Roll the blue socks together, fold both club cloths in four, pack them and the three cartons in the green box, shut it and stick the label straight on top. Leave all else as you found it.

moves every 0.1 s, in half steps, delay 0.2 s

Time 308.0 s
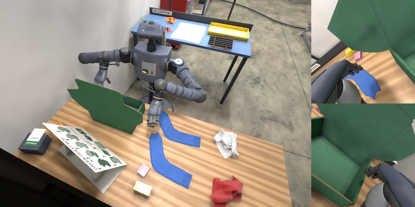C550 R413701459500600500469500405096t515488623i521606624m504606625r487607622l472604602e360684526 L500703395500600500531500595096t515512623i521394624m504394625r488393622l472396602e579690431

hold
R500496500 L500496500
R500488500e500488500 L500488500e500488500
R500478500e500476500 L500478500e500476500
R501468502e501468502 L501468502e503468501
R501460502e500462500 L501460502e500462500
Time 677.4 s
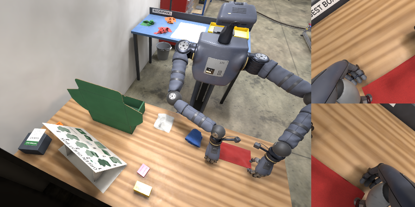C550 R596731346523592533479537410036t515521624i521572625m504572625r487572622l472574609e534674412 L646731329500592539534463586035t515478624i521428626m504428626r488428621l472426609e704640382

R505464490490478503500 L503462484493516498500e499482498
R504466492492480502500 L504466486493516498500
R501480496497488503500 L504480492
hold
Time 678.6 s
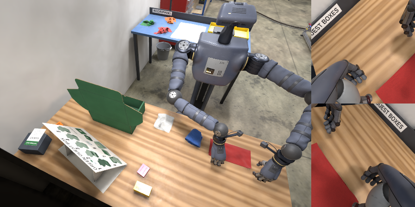C550 R599723344510596528511527404066t515507624i521588625m504588625r487587622l472589609e532670410 L649721323511594533553467578035t515478624i521428626m504428626r488428621l472426609e704637382

R521496512492464501500 L508486491499522498500
R523498512492464501500 L510486491497522497500
R523498512492466501500 L510488493497522497500
R523498514491466499500 L510486491499520498500
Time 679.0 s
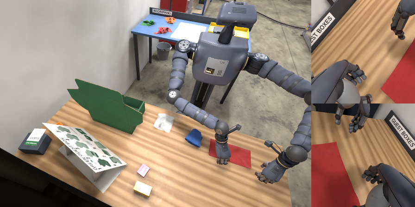C550 R604723346502597522536520409070t515505624i521589625m504590625r487590622l472592608e532670410 L651718320518594529565467568035t515478624i521428626m504428626r488428621l472426609e703637382

R523498514491466499500 L510488491499520498500
R523500514492466501500 L508490493497522499500
R527504512491466499500 L504490494497522499500
R532508513492466496500e506492494 L504492494497520499500
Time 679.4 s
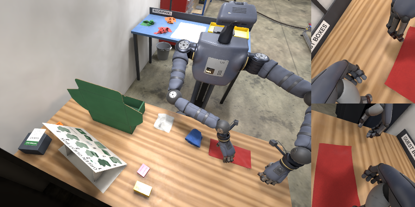C550 R609723349497599516559515421070t515505624i521589625m504590625r487590622l472592608e533670410 L653716318523594524575467557035t515478624i521428626m504428626r488428621l472426609e702637382

R533512512492466496500e508484491 L503494495497520499500
R535510510492466494500e513494494 L501496496497520499500
R535510512492466494500 L501496496497520499500
R534512514492466496500 L503494495497520499500
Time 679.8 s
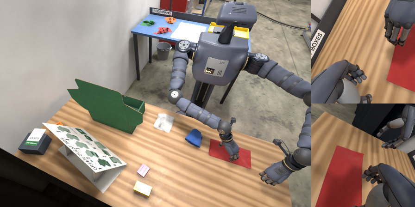C550 R616725351497600509578508438070t515505624i521589625m504590625r487590622l472592608e535669409 L654714317528594518583467546035t515478624i521428626m504428626r488428621l472426609e702637381

R533512512492464496500 L503494497497522499500
R533512512492466496500 L503494497497520499500e494494496
R526510510494474496500 L503496495499516498500
R519506507494482496500 L501496496499512498500
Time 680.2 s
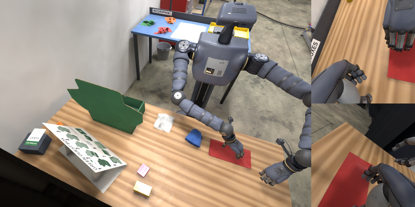C550 R624728354498600502592503461070t515505624i521589625m504590625r487590622l472592608e540671409 L655713316531594512589467532035t515478624i521428626m504428626r488428621l472426609e701637380

R508504504497490499500
hold
hold
hold
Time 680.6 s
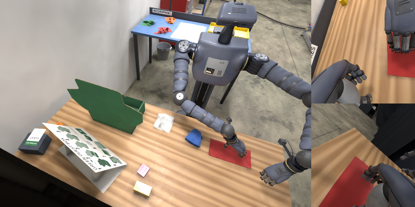C550 R627729355499600500595501469070t515505624i521589625m504590625r487590622l472592608e542672409 L655713315532594510590466528035t515478624i521428626m504428626r488428621l472426609e700637380

R500504500
R500510500
R500514500499500498500
R500518500499502498500
R499520498
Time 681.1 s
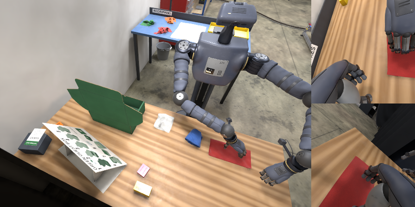C550 R627730355500600500595500469070t515505624i521589625m504590625r487590622l472592608e542673410 L655713315532594510590466528035t515478624i521428626m504428626r488428621l472426609e700637380

R500522500499502498500
R500522500
R498520501
R500514500499502498500
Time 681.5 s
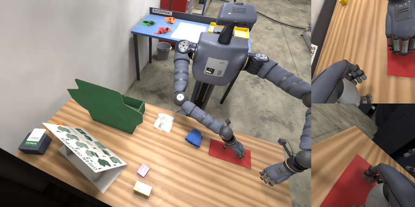C550 R627734355501600500595499468070t515505624i521589625m504590625r487590622l472592608e543675411 L655713315532594510590466528035t515478624i521428626m504428626r488428621l472426609e700637380

R500510500
R498506501
hold
hold
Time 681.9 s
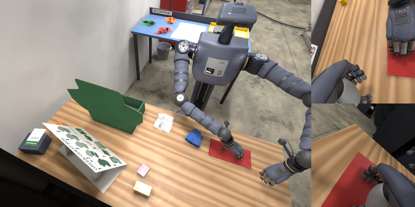C550 R627737355502600499594498467070t515505624i521589625m504590625r487590622l472592608e544677412 L655713315532594510590466528035t515478624i521428626m504428626r488428621l472426609e700637380

Rt500507500i500494500m500496500r500496500l500494501
Rt500514500i500486500m500488500r500488500l500487501
R500502500l500487500
Rt500513500i500487500m500488500r500488500l500489500
Rt500510500i500489500m500488500r500488500l500490500
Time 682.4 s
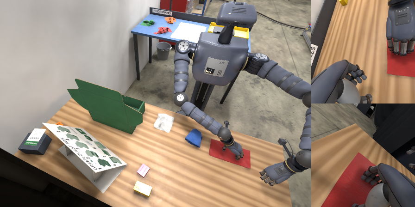C550 R627737355502600499594498467051t515513624i521578625m504581625r487581622l473580609e544677412 L655713315532594510590466528035t515478624i521428626m504428626r488428621l472426609e700637380

Rt500509500i500496500m500489500r500493500l500495500 L500500500
Rt500508500i500496500m500495500r500494500l500496500
Rt500503500i500497500m500497500l500498500
Rt500503500
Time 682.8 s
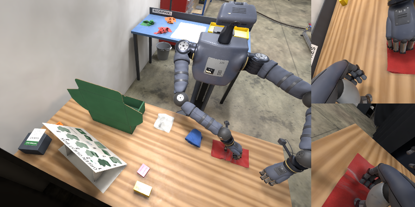C550 R627737355502600499594498467032t515522624i521570625m504569625r487570622l472572609e544677412 L655713315532594510590466528035t515478624i521428626m504428626r488428621l472426609e700637380

Rt500501500i500499500r500495500l500495500
Rt501507498i500497499m500497499r500494500l500495500
Rt501513498i500495499m500496499l500495500
Rt501513497i500494499
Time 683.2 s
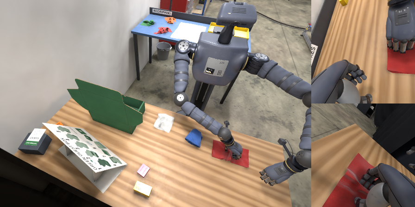C550 R627737355502600499594498467029t515524624i521568625m504567625r487565622l472567609e544677412 L655713315532594510590466528035t515478624i521428626m504428626r488428621l472426609e700637380

Rm500497499
Rt500504499i500497500m500497500r500498500l500498500
Rt500499501i500499500m500498500r500497500l500498500
Rt500497502l500498500
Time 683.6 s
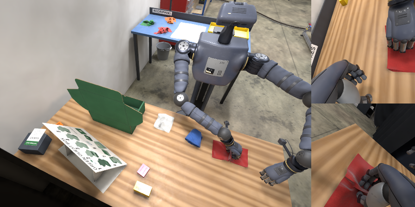C550 R627738355502600499594498467012t516536622i521563624m504563624r487562622l472564609e544677412 L655713315532594510590466528035t515478624i521428626m504428626r488428621l472426609e700637380

Rt500496501r500497500l500498500
Rt500497501l500498500
Rt499497501i500500501m500500501l500498500
Rt499497501i500501501
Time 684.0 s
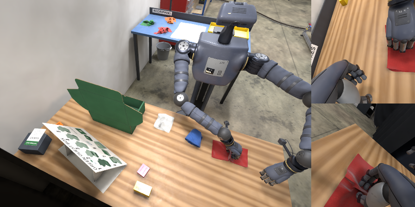C550 R627738355502600499594498467014t516533623i521562624m504562624r487559622l472561609e544677412 L655713315532594510590466528035t515478624i521428626m504428626r488428621l472426609e700637380

Rr500499500
Rm500499500l500499500
Rr500499500
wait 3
Rt500498501r500499500
hold
hold
R498494501i500499500l500499500
R498486501m500499500
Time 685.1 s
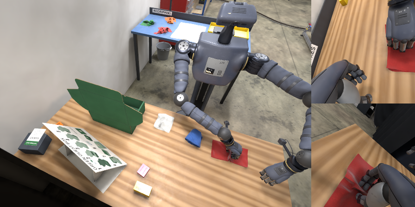C550 R627737355502600499594498467015t515532624i521563625m504561625r487557622l472559609e544677412 L655713315532594510590466528035t515478624i521428626m504428626r488428621l472426609e700637380

R500488500
Rt500496500i500505500m500506500r501506499l499511500
Rl499510500
Rr500506499l500509500
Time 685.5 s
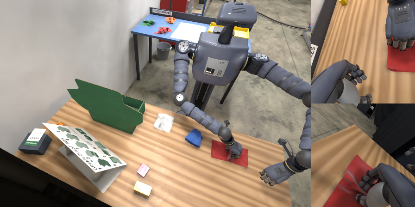C550 R626736355502600500594498467016t515530624i521562625m504561625r487557622l472559609e543676412 L655713315532594510590466528035t515478624i521428626m504428626r488428621l472426609e700637380

Rr500507501l501504500
hold
R500498500t500492500i500507500m500508500r500511501l501508500
R500496500t500484500i500516500m500516500r500515500l500516500
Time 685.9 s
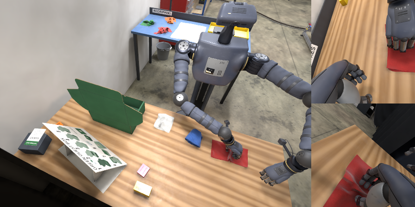C550 R627736355502600500594498467025t515527624i521567625m504567625r488566622l472570609e543676412 L655713315532594510590466528035t515478624i521428626m504428626r488428621l472426609e700637380

R498494501t500477500i500523500m500523500r500521500l499521499
R496494501t500479500i500521500m500519500r500517500l500518497
R496492501m500513500r500515499
R496492501l501504498
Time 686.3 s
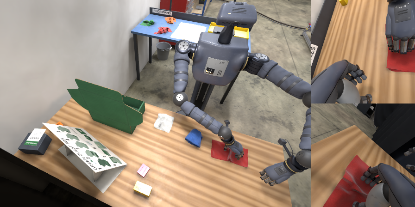C550 R626735355502600500594498467068t515506625i521589626m504589625r488587622l471592608e542676411 L655713315532594510590466528035t515478624i521428626m504428626r488428621l472426609e700637380

R496492501i500501500
R494492502r500501500
R494492502
R496492501e492490496
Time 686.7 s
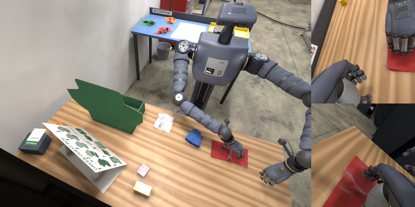C550 R625733355502600499594498467080t515499624i521594625m504594625r488595621l473592608e541676411 L655713315532594510590466528035t515478624i521428626m504428626r488428621l472426609e700637380

R496492501
R497492503
R497492503
R496492501
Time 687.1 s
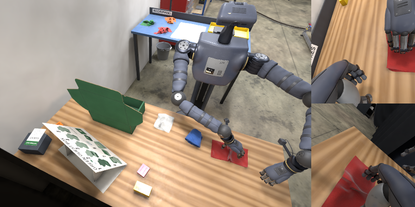C550 R625731355502600499594498467080t515499624i521594625m504594625r488595621l473592608e539674411 L655713315532594510590466528035t515478624i521428626m504428626r488428621l472426609e700637380

R496492501
R496492501
R496492501
R496494501
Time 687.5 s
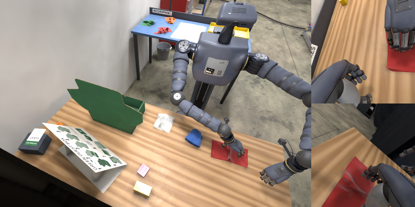C550 R624730356502600499594498467080t515499624i521594625m504594625r488595621l473592608e538674411 L655713315532594510590466528035t515478624i521428626m504428626r488428621l472426609e700637380

R498496501
hold
hold
hold
R502504499
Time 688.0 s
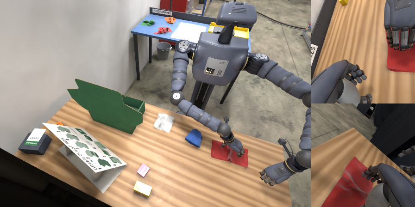C550 R623729356502600499594498467080t515499624i521594625m504594625r488595621l473592608e537673410 L655713315532594510590466528035t515478624i521428626m504428626r488428621l472426609e700637380

R504508499
R506512498
R506514498
R506516498
R508516498
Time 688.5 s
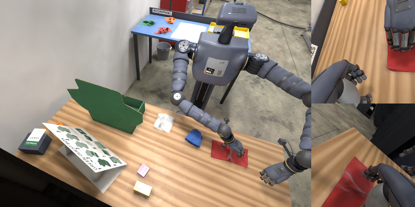C550 R624731355502600500594498467080t515499624i521594625m504594625r488595621l473592608e539674411 L655713315532594510590466528035t515478624i521428626m504428626r488428621l472426609e700637380

R505518496
R502518499
R500518500
R500516500
